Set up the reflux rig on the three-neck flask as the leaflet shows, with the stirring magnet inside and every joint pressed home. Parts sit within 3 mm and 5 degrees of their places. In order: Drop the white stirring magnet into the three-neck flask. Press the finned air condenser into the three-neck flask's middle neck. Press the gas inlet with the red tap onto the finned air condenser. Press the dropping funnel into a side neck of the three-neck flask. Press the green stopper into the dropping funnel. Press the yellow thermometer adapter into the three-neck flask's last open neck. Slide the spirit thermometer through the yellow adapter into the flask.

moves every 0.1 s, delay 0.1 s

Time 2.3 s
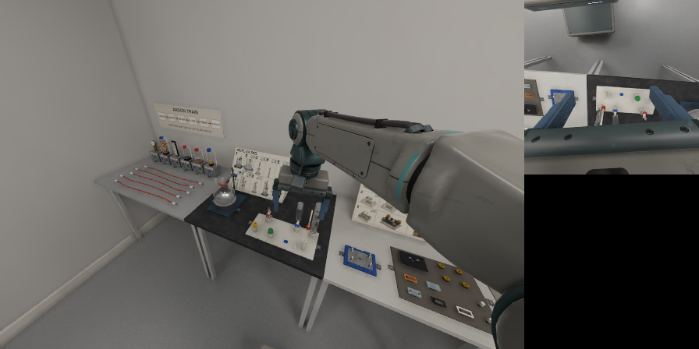C532 R522583338500600501404500527110e541524253

hold
B500500502
B501500507
B503500514
B505500522
B506500529
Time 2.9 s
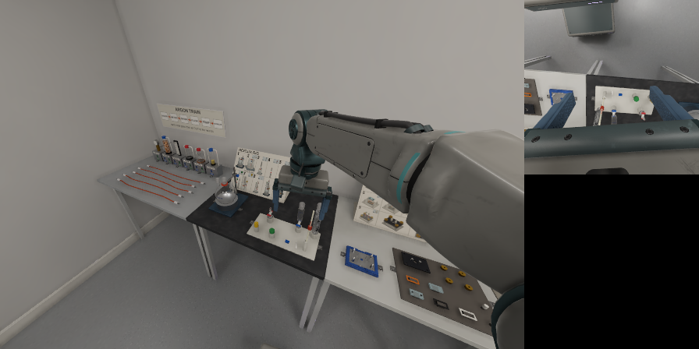C532 R522583339500600501404500527110e541524253

B507500535
B508500541
R499500500 B510500546
B511501552
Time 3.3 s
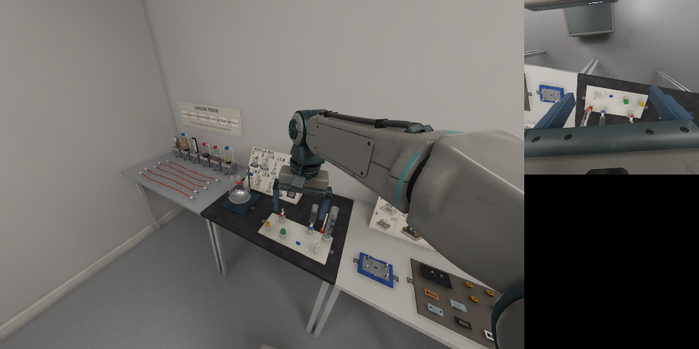C532 R522583338500600501404500527110e541524253

B512501557
B513501562
B514501566
B515501571
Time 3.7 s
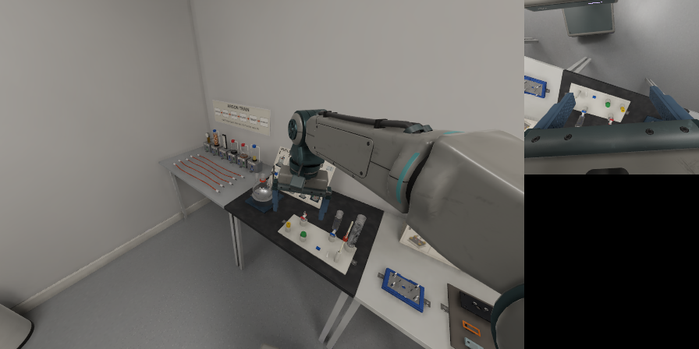C532 R522583338500600501404500527110e541524254

B516501575
B517501578
B517501580
B517501582
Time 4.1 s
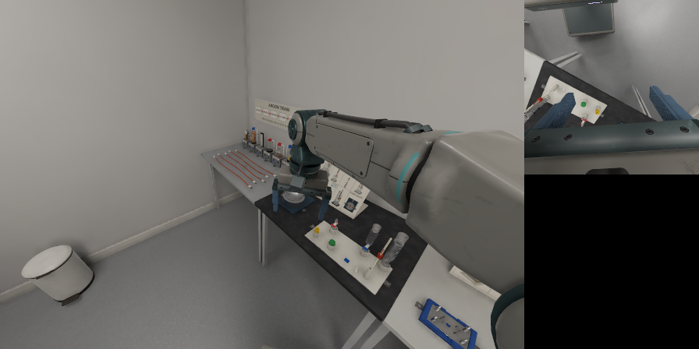C532 R522583338500600501404500527110e541524253

B517502584
B518502586
R499500500 B518502585
B518502584
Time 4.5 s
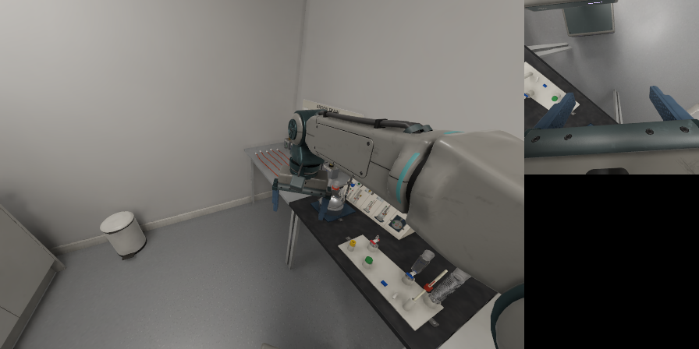C532 R522583338500600501404500527110e541524253

B518502583
B517502582
B517502579
B516502577
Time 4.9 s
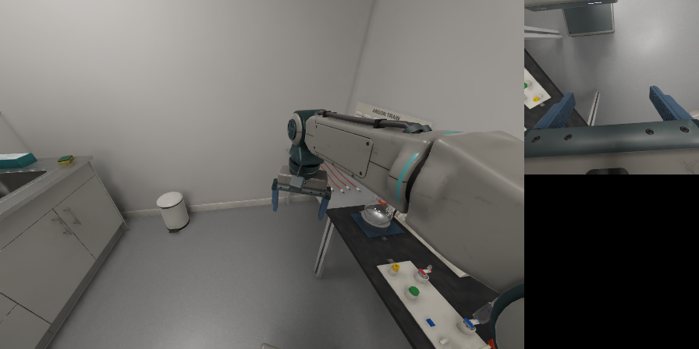C532 R522583338500600501404500527110e541524253

B516501574
R501500500 B515501570
B514501567
B513501563
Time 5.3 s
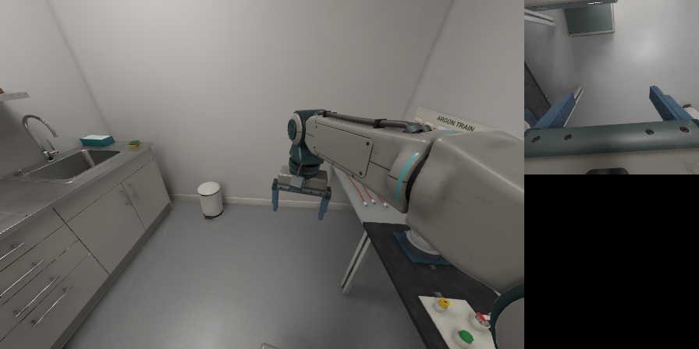C532 R522583338500600501404500527110e541524253

B512501558
B511501553
B510501548
B509501542
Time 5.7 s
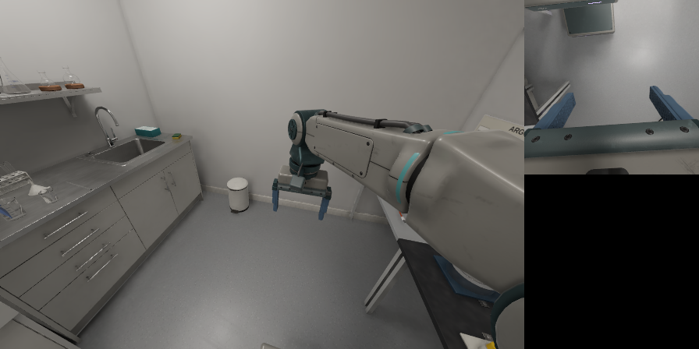C532 R522583338500600501404500527110e541524253

B507501535
B506501528
B505501522
R501500500 B503501516
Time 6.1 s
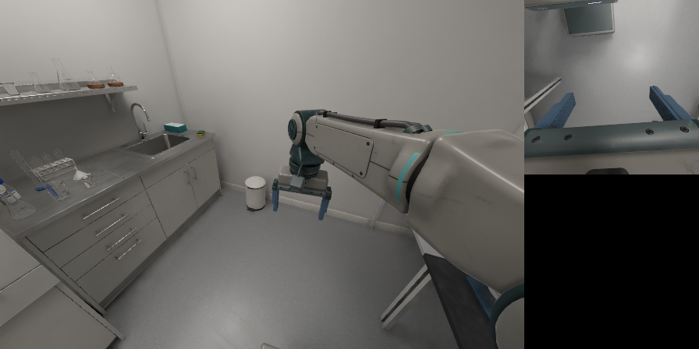C532 R522583338500600501404500527110e541524253

B502501510
B502501503
B507501496
B516501489
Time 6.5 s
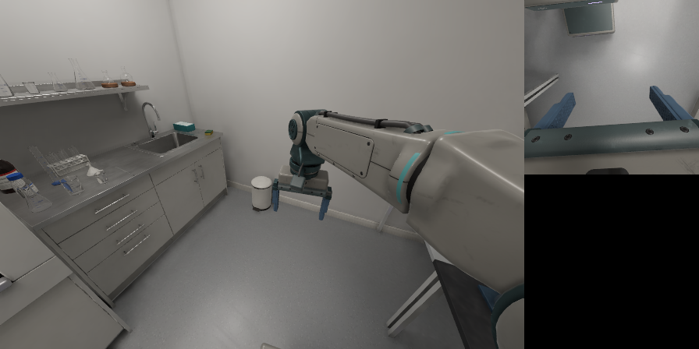C532 R522583338500600501404500527110e541524253

B527500480
B537499470
R502500502 B545499464
B552498462
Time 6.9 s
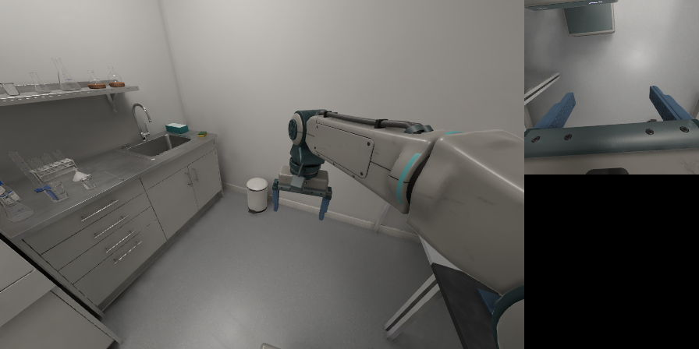C532 R522583339500600501404500527110e542524256

B558497458
B563497455
B566496455
R501500500 B568496454
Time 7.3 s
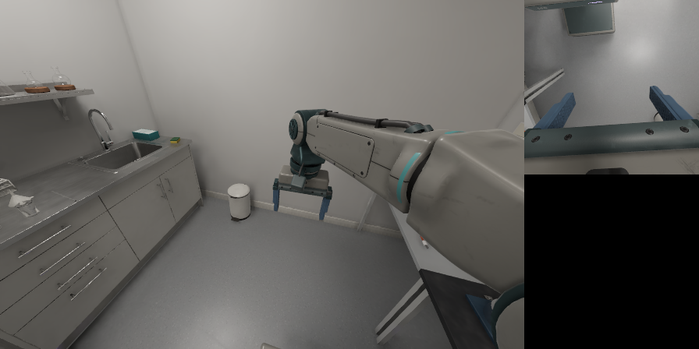C532 R523583339500600501404500527110e541524253

B568496455
B567496458
B564496460
B560496464
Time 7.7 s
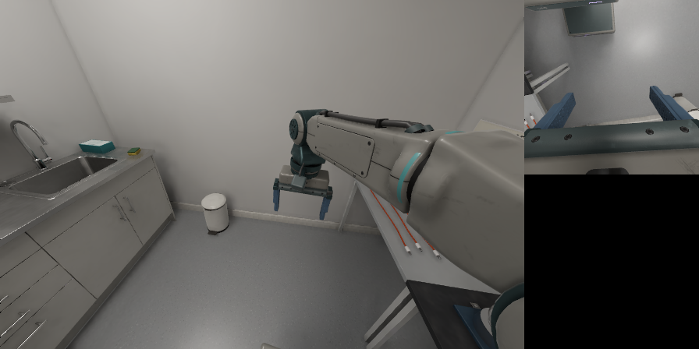C532 R523583339500600501404500527110e541524253

R500500499 B555497469
B548497474
B540498478
B531498483
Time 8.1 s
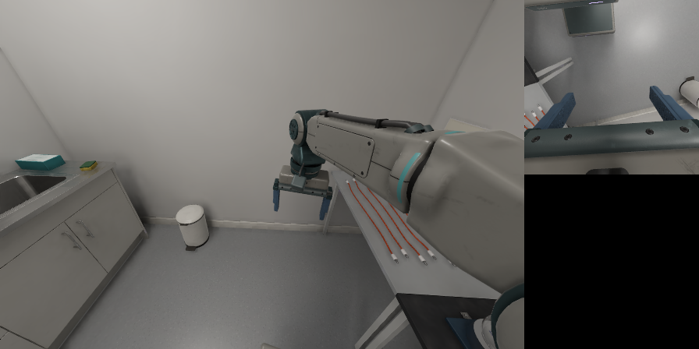C532 R523583338500600501404500527110e542524254

R499499499 B522498490
B512499495
B504499499
B500499495
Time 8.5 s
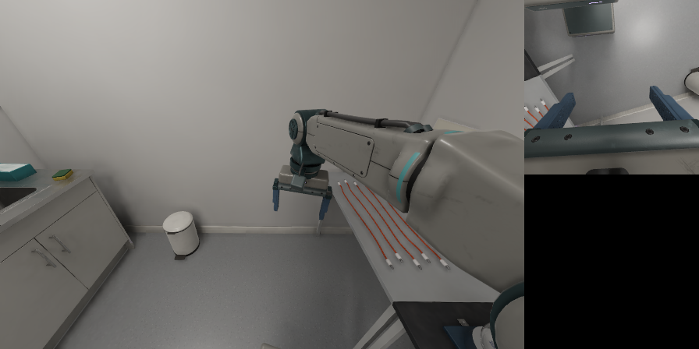C532 R522583338500600501404500527110e541524252

R500500499 B499499487
B500499478
R501500500 B500499471
B500499467
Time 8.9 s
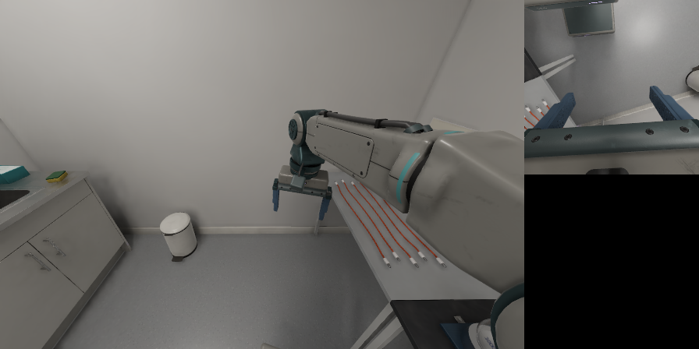C532 R522583339500600501404500527110e541524253

B500499462
B500499457
B500499452
R501500500 B500499447
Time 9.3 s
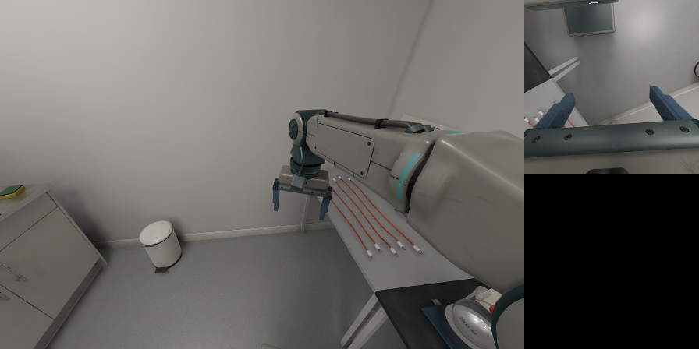C532 R523583338500600501404500527110e541524253

B500499442
B500499438
B499499434
B499499430
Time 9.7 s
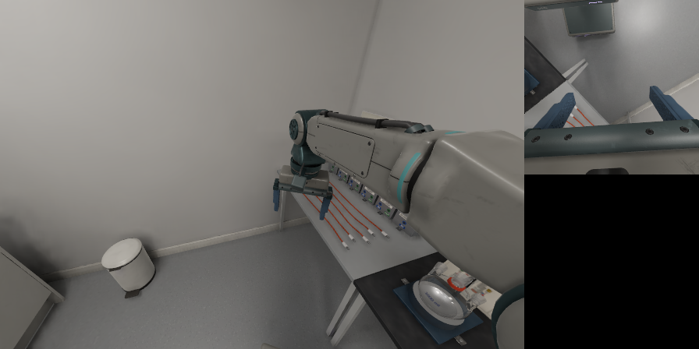C532 R523583339500600501404500527110e541524253

B499499426
B500499422
B500499420
R501500500 B499498418
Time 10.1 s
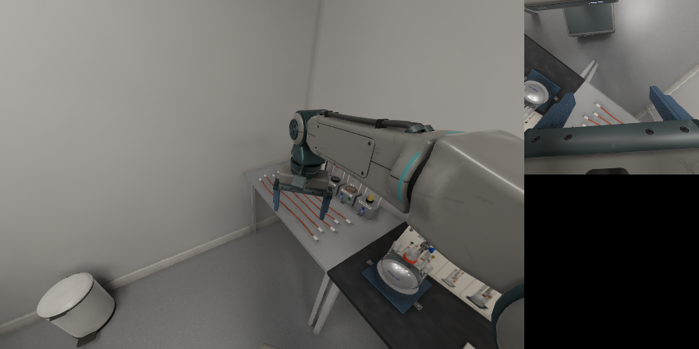C532 R523583339500600501404500527110e542524253

B499498417
B499498414
B499498414
B499498414
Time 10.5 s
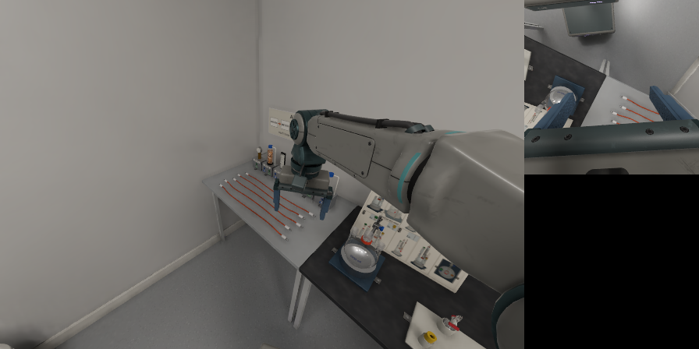C532 R523583339500600501404500527110e541524253

B499498414
B499498415
B498498417
B498498418
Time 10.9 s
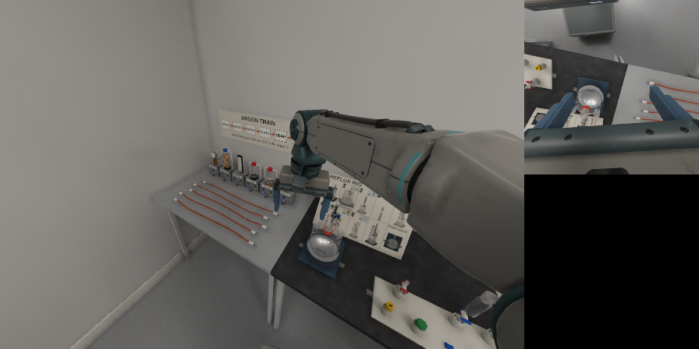C532 R523583339500600501404500527110e541524253

B498498420
B498498422
B498497426
B498497429
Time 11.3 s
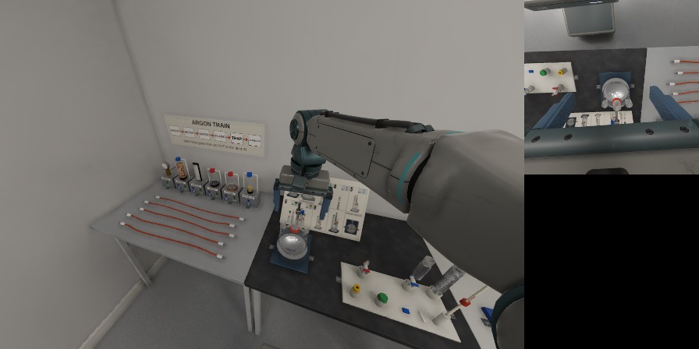C532 R523583339500600501404500527110e541524253

B499497433
B499497438
B499497443
B499497448
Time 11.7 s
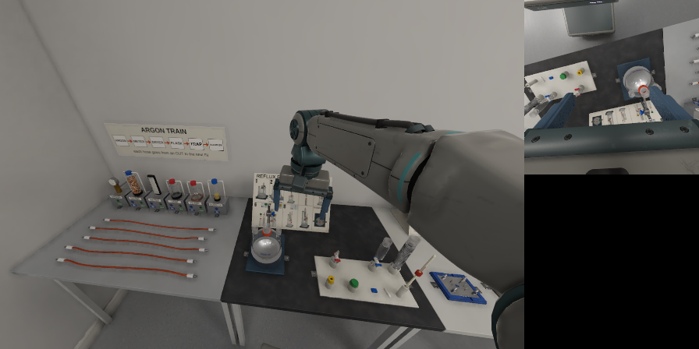C532 R523583339500600501404500527110e541524252

B499497452
R499500500 B499497458
B499497464
B500497469
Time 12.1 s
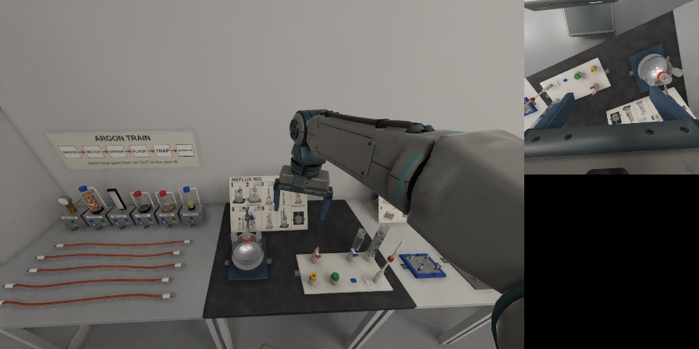C532 R523583338500600501404500527110e541524253

B500497475
B500497483
R499500500 B500497490
B500497495
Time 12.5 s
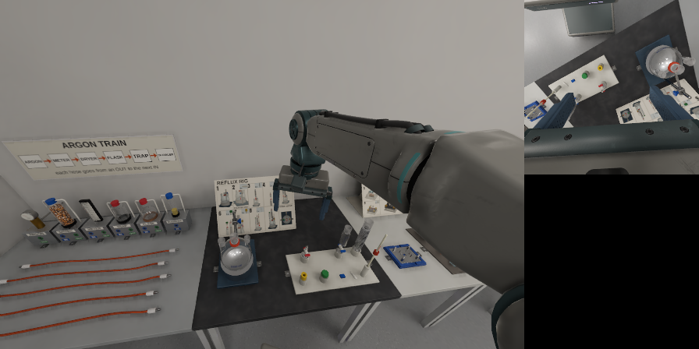C532 R523583338500600501404500527110e541524253

R500500500
hold
hold
hold
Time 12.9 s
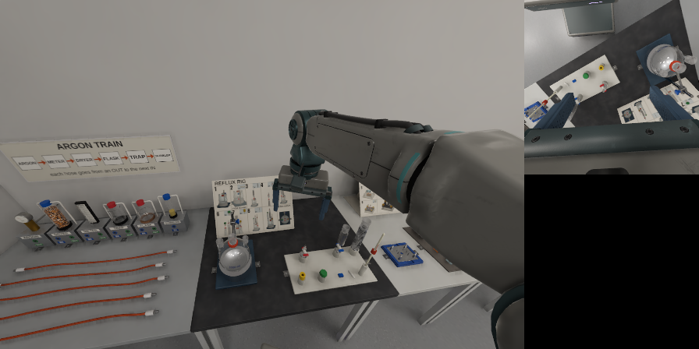C532 R522583338500600501404500527110e541524253

R508509502500501500500 B500500500
R517520504500503500500
R526529506501507500500
R532534507502510499500
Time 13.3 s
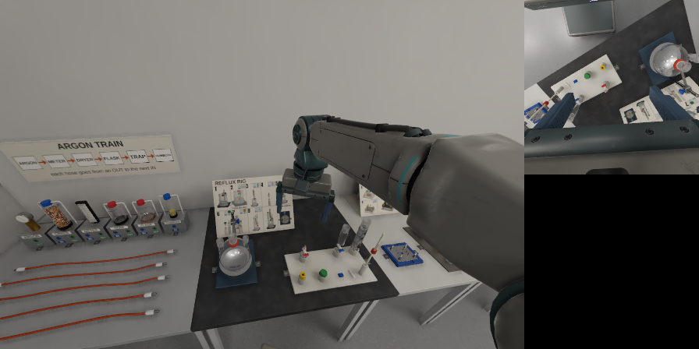C532 R527588340500600501405500530110e542524253

R536536508503513499500
R537536508503514498500
R537536509503515498500
R537536509503515498460
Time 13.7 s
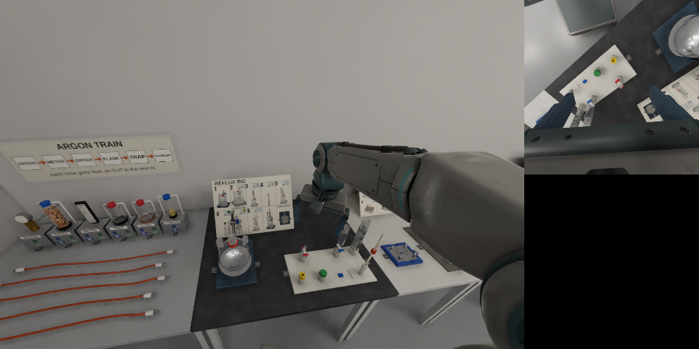C532 R541602343502600504411500546110e542524256

R537536509503514498460
R538536509503514497460
R538536508503515497460
R537536508503515498460
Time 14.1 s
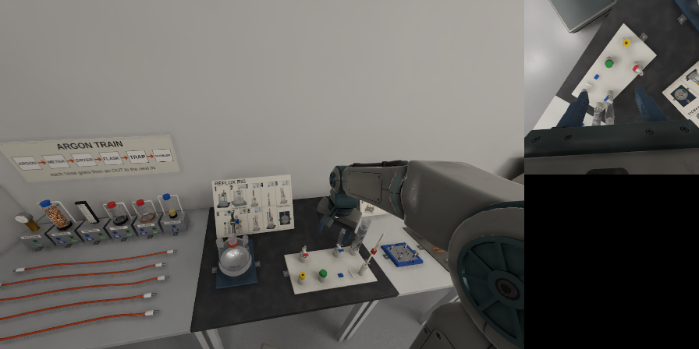C532 R557618347507600507423500564068e544524263

R536536508503515497488
R536538508502514497500
R535538508502514497500
R534539508502514497500
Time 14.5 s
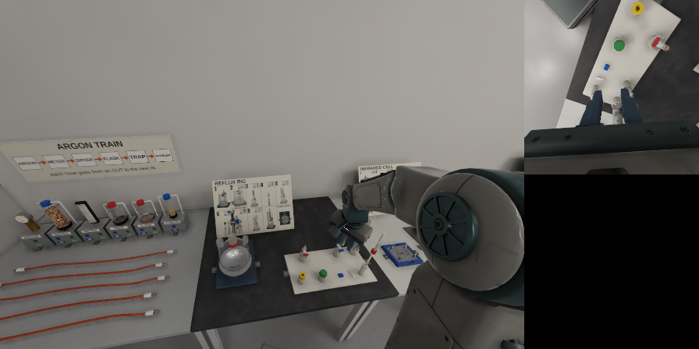C532 R573635350512599509440500580027e548527276

R532540507502515497500
R530541506502514497500
R526542506501509497500
R520541505501505498500
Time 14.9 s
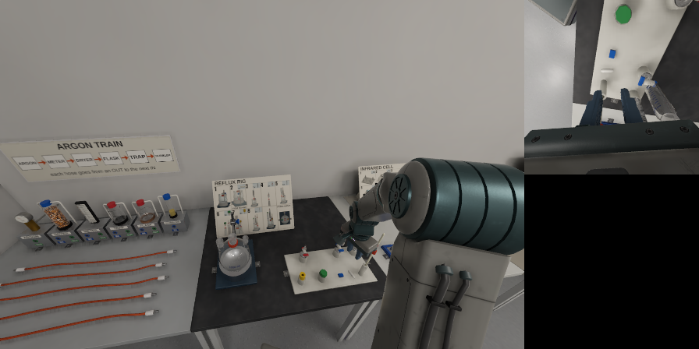C532 R587652354517598508458500591027e552533292

R511533503
R505523500
R501512499
R500504500
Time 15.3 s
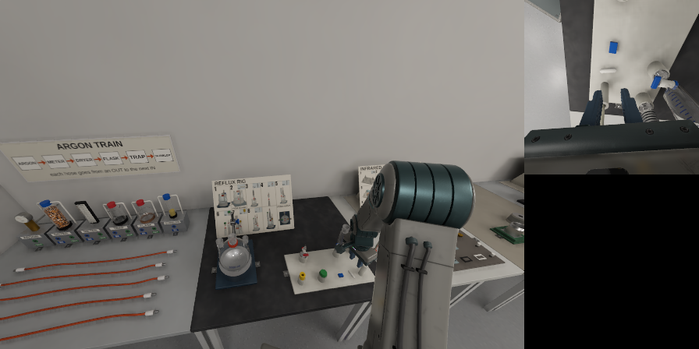C532 R593668355519598508463500593027e556541305

hold
hold
R500509498501501498500
R500520497501502497523
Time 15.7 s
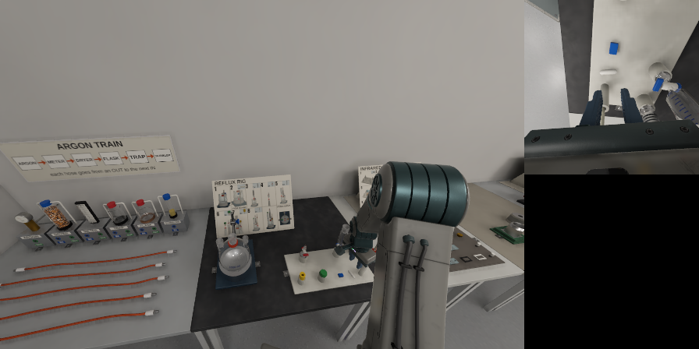C532 R593668355520598508463500593027e556541305

R500528498500502499500
R502529499499502502500
R502524499
R501518499500500501500
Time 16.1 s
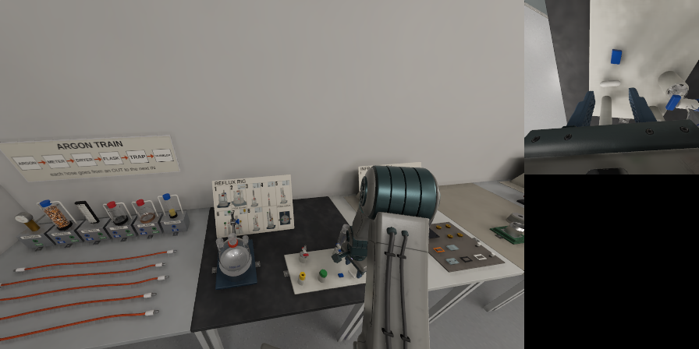C532 R594680354520598507466500594050e556547312

R499515500
R500513500
R500507501
R500502500
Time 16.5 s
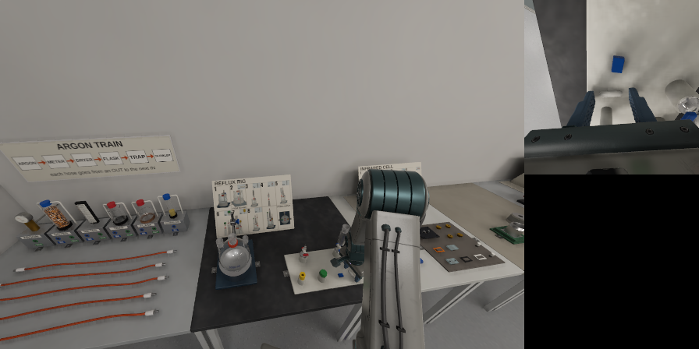C532 R594686354520598507465500594050e558551317

hold
R500500499500500500460
R500500500500500500460
R500500500500500500460
R500500500500500500490
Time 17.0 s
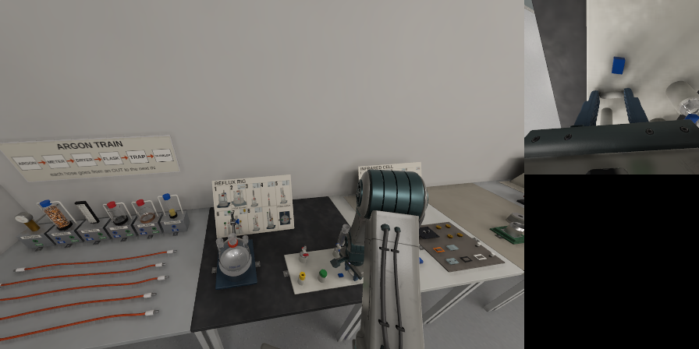C532 R594686354520598507465500594034e558552317

R500500500500500500490
R500500500500500500490
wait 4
R498491501
R495483502
R487486504
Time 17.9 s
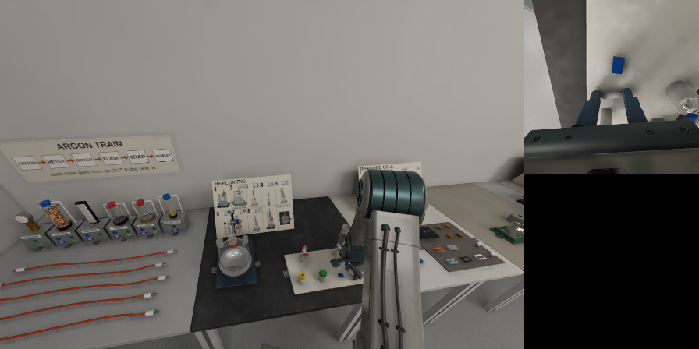C532 R593685354520598507465500594034e558551316

R479494508
R473499511
R471500511
R470500511
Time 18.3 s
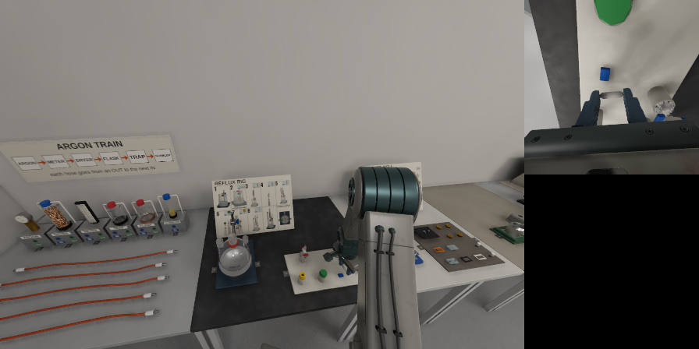C532 R584681358520598507465500594034e549549316

R471501511
R475504509
R482507506
R490510504
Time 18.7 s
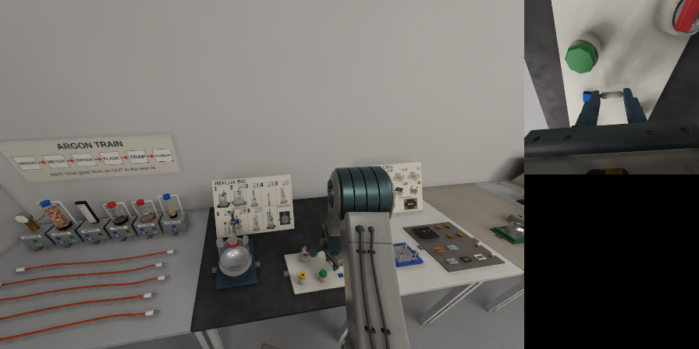C532 R573682362520598507465500594034e542550317

R497512501
R500508500
hold
R500500500
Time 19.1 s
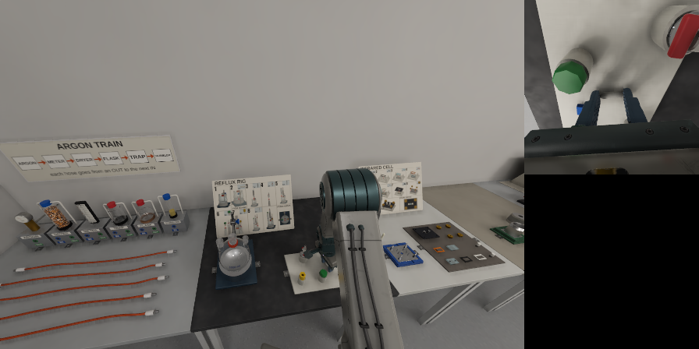C532 R570686363520598507465500594034e540553320

R500500500500500500515
hold
hold
hold
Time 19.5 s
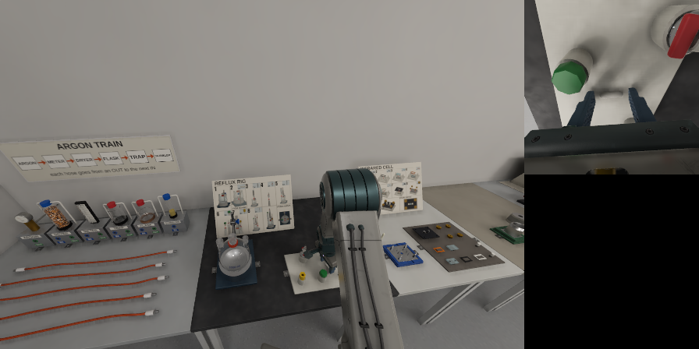C532 R570686363520598508465500594049e541553320

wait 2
R500488499500499500500
R500475498500498500500
R498471495500493500500
R497475492500487500500
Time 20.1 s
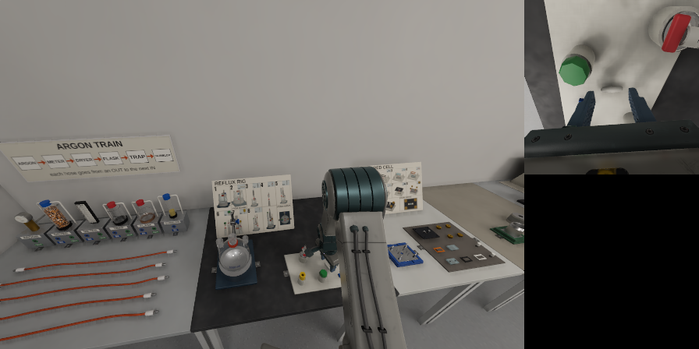C532 R570681363520598508464500593049e541549316

R496478489500484500500
R496478486500482501500
R495479484499481501500
R495480484499482500500
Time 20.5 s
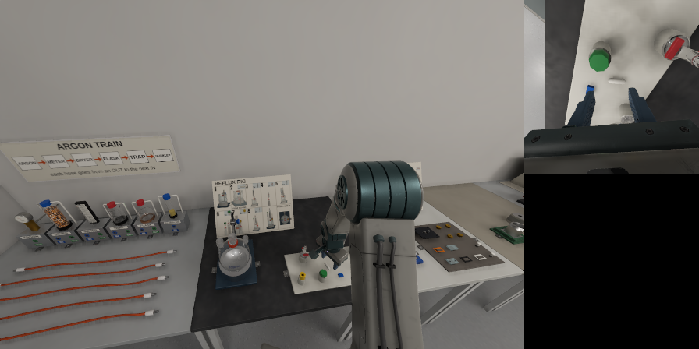C532 R568669357516598513441499580049e545538302

R495480485500482500500
R495480485500481501500
R496478488500481501500
R497476493499482500477
